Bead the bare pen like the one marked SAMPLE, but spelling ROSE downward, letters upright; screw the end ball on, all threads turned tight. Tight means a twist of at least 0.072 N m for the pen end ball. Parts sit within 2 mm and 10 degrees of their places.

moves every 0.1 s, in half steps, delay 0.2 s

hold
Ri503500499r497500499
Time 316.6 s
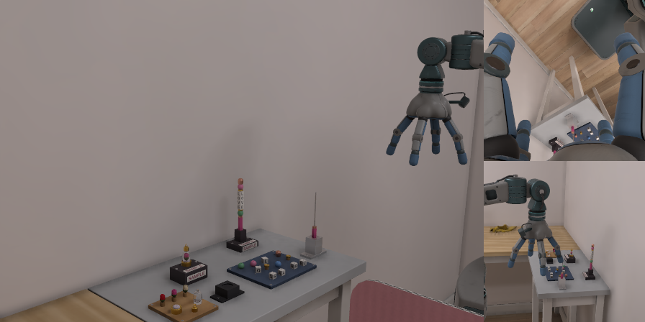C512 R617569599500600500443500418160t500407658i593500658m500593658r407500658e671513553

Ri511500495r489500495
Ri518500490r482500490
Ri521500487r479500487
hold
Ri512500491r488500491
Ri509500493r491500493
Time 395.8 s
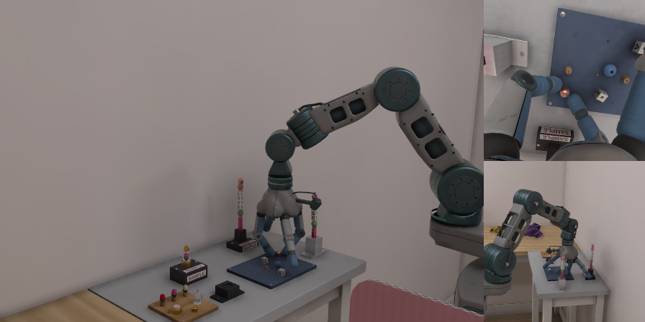C512 R521624568500600500402500479015t500484657i624500638m500517657r376500638e583524558

Rt500502499m500497499
Rt500503498i495500504m500495497r505500504
Ri493500506r507500506
Rt500505498m500493497
Ri494500505r506500505
Ri494500505r506500505
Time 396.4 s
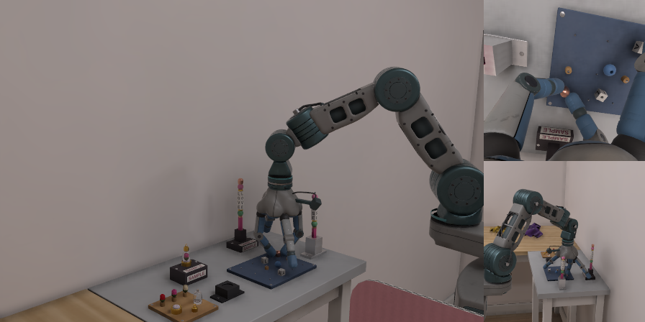C512 R521624568500600500402500479010t500486657i620500641m500515657r380500641e583524558

Ri493500505r507500505
hold
hold
R500488500500498500500
R500472500500496500500
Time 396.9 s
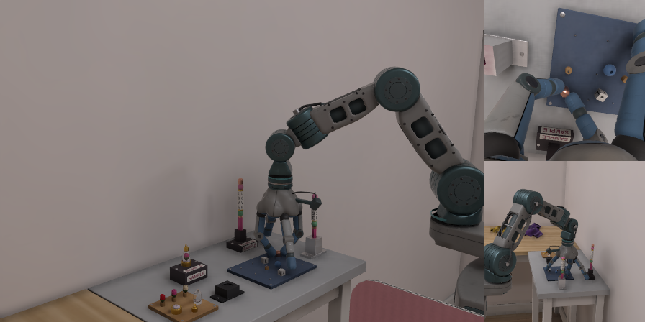C512 R521624568500600500402500479009t500487657i611500648m500515657r389500648e583524558

R500448500501488502500
R500428500500480500500
R500410500500474500500
R501400502500468500500
R511398506500466500500
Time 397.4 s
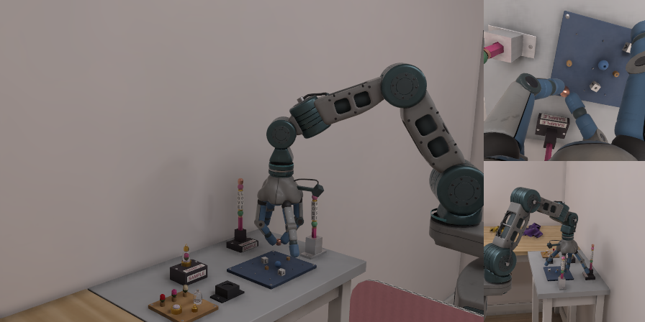C512 R521614568500600500404500471009t500487657i610500649m500515658r390500649e587521558

R526402511499468498500
R547414520499468498500
R563426529499468498500
R571442534500470500500
R571458532500472500500
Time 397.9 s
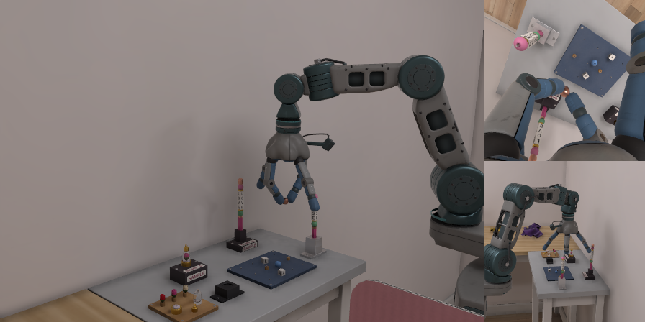C512 R526589570500600500417500444009t500487657i610500649m500515658r390500649e598517558

R557472525499478498500
R540482519501482497500
R521492509501472497500
R507498502499456498500
R500502500499430498500
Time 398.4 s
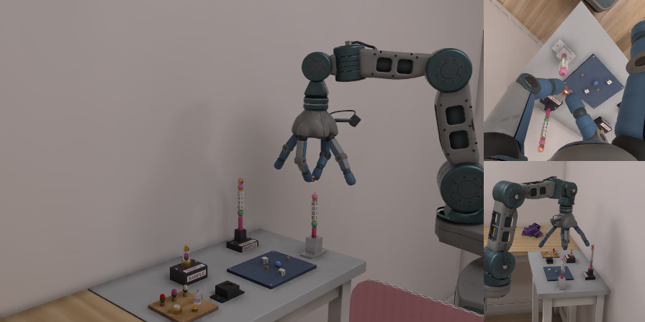C512 R542578577499600500432500427009t500487657i610500649m500515658r390500649e612513560

R498502501500410500500
R500500500500400500500
R500498500500398500500
R500500500500398500500
R500500500500398500500
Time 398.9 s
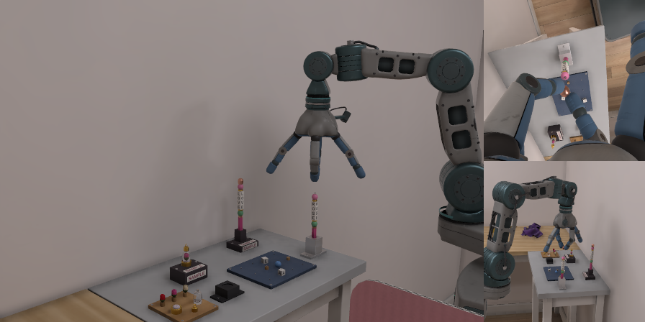C512 R543578578500600500492500400009t500487657i610500649m500515658r390500649e613514562

R500500500500398500500
R500500500500400500500
R500500500500418500500
R500500500501442502500
R500500500501468502500
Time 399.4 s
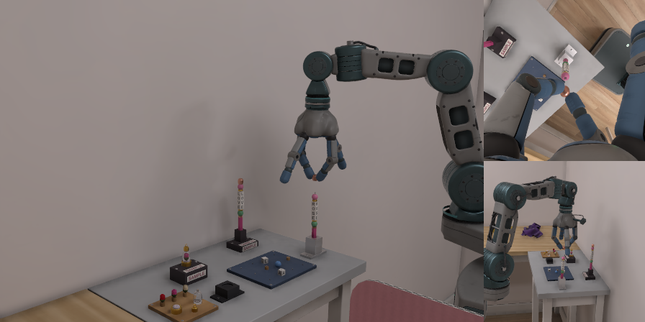C512 R543578578501600500575500434009t500487657i610500649m500515658r390500649e613514563

hold
hold
hold
R500512500
R501526502
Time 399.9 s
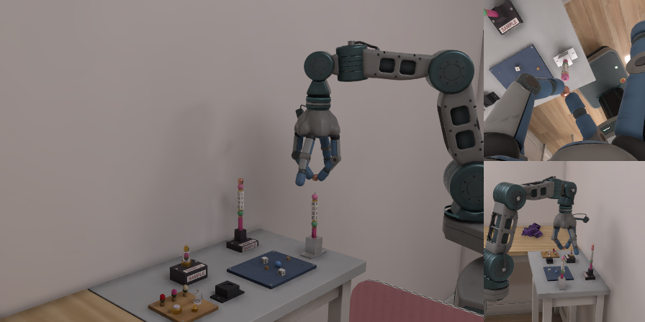C512 R543578578500600501591501458009t500487657i610500649m500515658r390500649e614514563

R501530502
R500524500
R500518500
R500514500
R500510500
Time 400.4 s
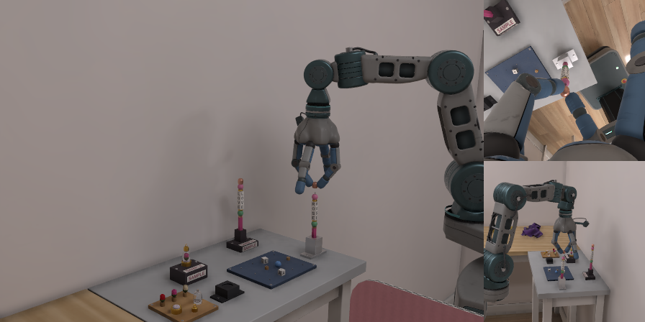C512 R543583578500600501590500457009t500487657i610500649m500515658r390500649e614514564

R500508500
R500506500
R500504500500502500500t500503499i499500501m500492497r501500501
R500502500500522500500
R500502500500548500500
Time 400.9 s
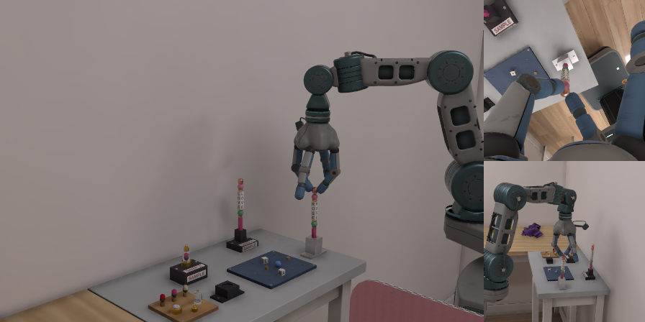C512 R543586578500600501590500457009t500487657i610500649m500515658r390500649e614514564

R500502500500578500500
R500502500498600501500
R500502500498610501500
R500502500500614500500
R500502500499614498500e497502499
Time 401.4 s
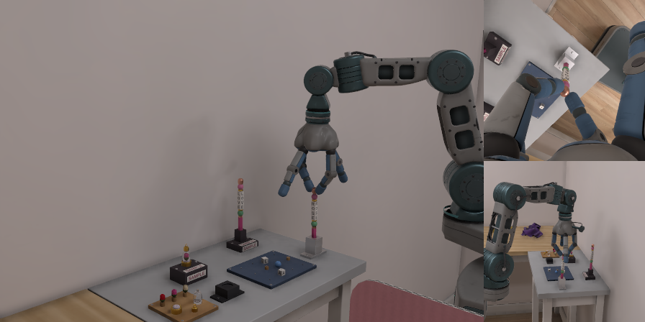C512 R543586578500600500557500418009t500486658i609500650m500514658r391500650e614514563

R500500500499612498500
R501500502500612500500
R500502500500614500500
R500502500500614500500
R499502503500612500500
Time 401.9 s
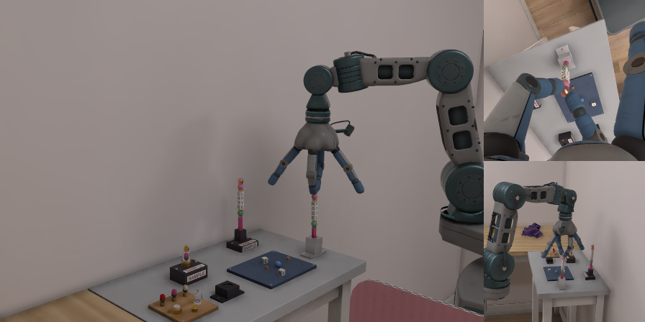C512 R543586578500600500459500409009t500486658i609500650m500514658r391500650e613514562

R498500501500612500500
R500502500500612500500
R500502500500612500500
R500500500500612500500
R498502501500612500500
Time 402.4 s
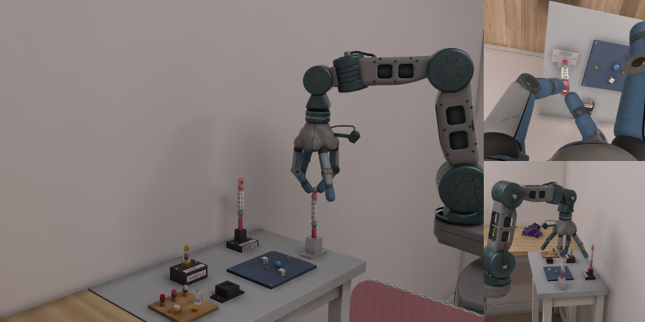C512 R543586578500600500401500489009t500486658i609500650m500514658r391500650e612513559

R498502501500612500500e498498494
R498500501500614500500
R501500502501614502500
R500502500501612502500
R500500500500612500500
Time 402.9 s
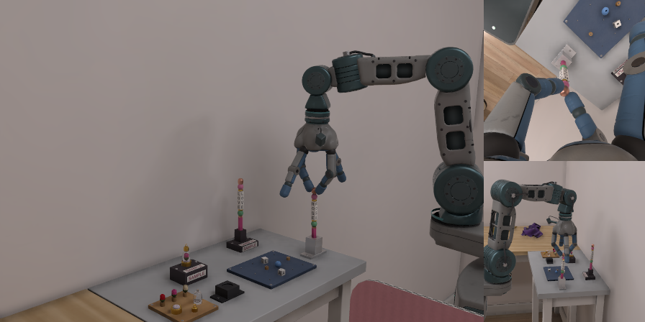C512 R543586578500600500440500580009t500486658i609500650m500514658r391500650e611513556

R498500501500612500500
R498502501500612500500
R500502500501612502500
R500500500500612500500
R500500500500614500500
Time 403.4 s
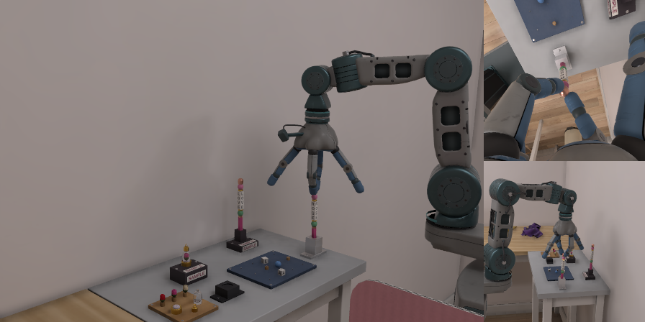C512 R543586578500600500538500593009t500486658i609500650m500514658r391500650e609512552

R500502500500614500500
R500500500500612500500
R500500500500608500500e493500488
R500502500502590499500
R500502500502564499500
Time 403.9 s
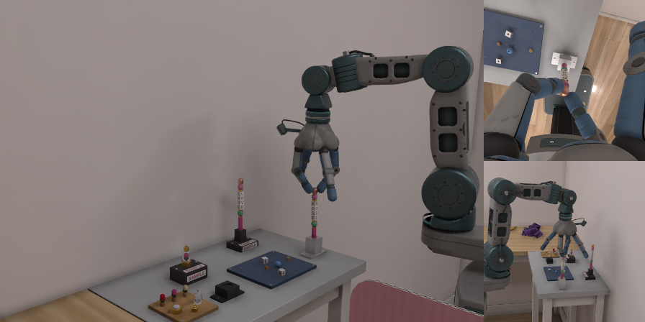C512 R543586578500600500599500515009t500486658i609500650m500514658r391500650e607512546

R500500500500534500500
R498500501500512500500
hold
hold
Ri500500499m500494497r500500499
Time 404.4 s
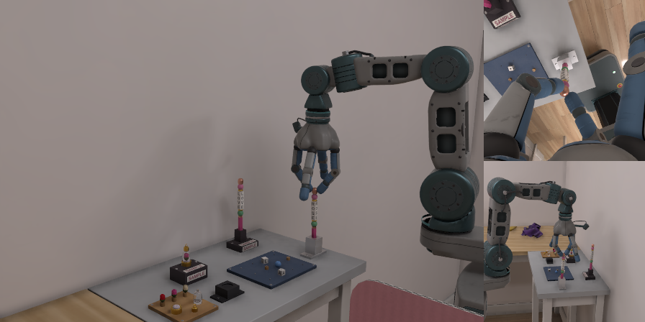C512 R543586578500600500594500465009t500486658i609500650m500514658r391500650e606512544

Rt500492503i498500501m500506502r502500501
Rt500468507i493500503m500529507r507500503
Rt500443505i488500506m500552506r512500506
Rt500440498i487500507m500565499r513500507
Rm500547496
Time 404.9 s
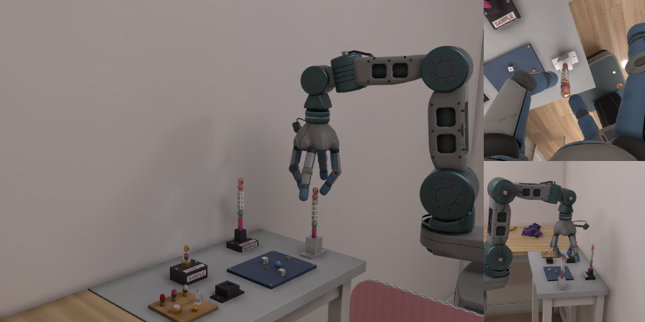C512 R543586578500600500594500465046t500465664i605500652m500530663r395500652e606512544

Rt500475493m500532492
Rm500516495
Ri499500500r501500500
R500500500500496500500t500504500i494500500m500497499r506500500
R502500499500476500500t500512500i488500500m500489500r512500500
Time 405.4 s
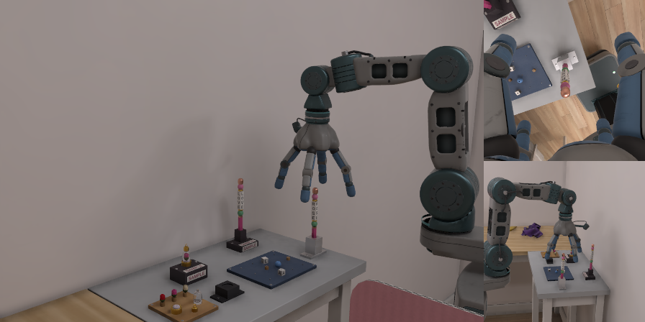C512 R543586578500600500594500465160t500408658i594500658m500591658r406500658e606512544

R502500499500452500500t500511500i489500500r511500500
R500502500500424500500t500510499i490500499m500490499r510500499
R500502500500400500500t500511499i490500499m500490499r510500499
R501500502500390500500t500511500i489500500m500490500r511500500
R503500501500388500500t500512500i488500500m500489500r512500500
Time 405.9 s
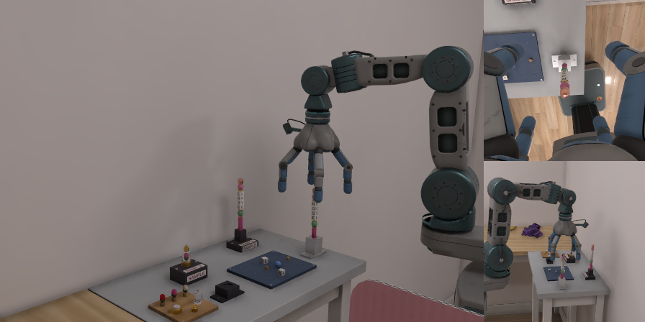C512 R543586578500600501600500507138t500422658i579500658m500579658r421500658e607512546

R500500500499388498500t500512500i488500500m500489500r512500500
R499500498499388498500t500512500i488500500m500489500r512500500e509502524
R500500500498388501500t500512500i488500500m500489500r512500500
R503502501498388501500t500512500i488500500m500489500r512500500
R500502500500388500500t500512500i488500500m500489500r512500500
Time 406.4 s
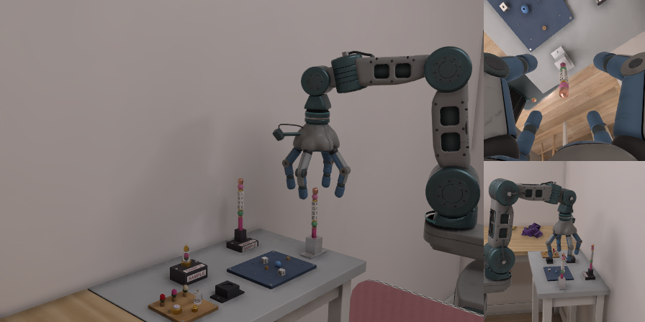C512 R543586578500600501545499589102t500442657i562500658m500563658r438500658e609512551

R499500498500388500500t500512500i488500500m500488500r512500500
R500500500500388500500t500512500i488500500m500488500r512500500
R501500502500386500500t500512500i488500500m500487500r512500500
R500500500500386500500t500507500i487500500m500487500r513500500
R500500500500388500500t500505500i488500500m500487500r512500500
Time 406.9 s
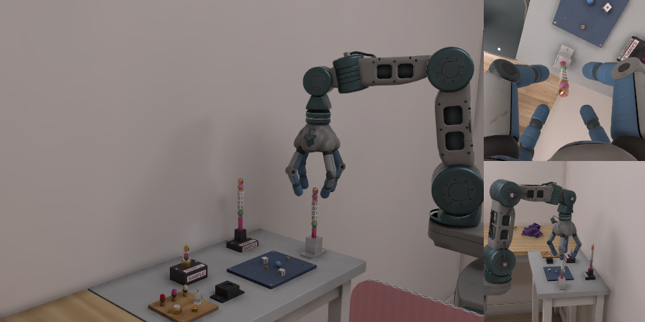C512 R543587578500600500446500584065t500461658i544500658m500546658r456500658e611513555

R500500500500388500500t500504499i495500498m500494498r505500498
R500502500499388498500t500513496i485500494m500484494r515500494
R502502499499388498500t500503499i494500498m500494498r506500498
R500500500500388500500t500506498i487500496m500487496r513500496
R500500500500388500500t500494502i505500503m500505503r495500503
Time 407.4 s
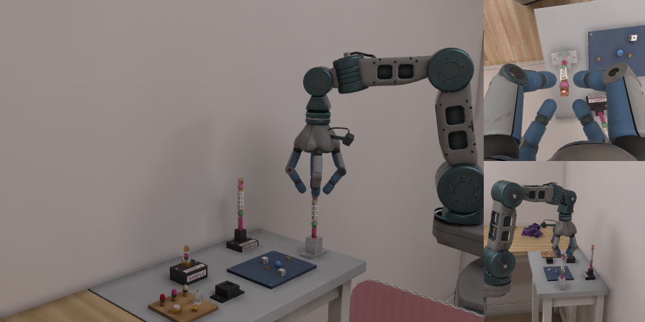C512 R543587578500600500400500497033t500475655i527500655m500527655r473500655e612513558

R500500500500386500500t500495502m500506503
R500502500500386500500
R502500499500388500500
R500500500500388500500
R500500500500388500500
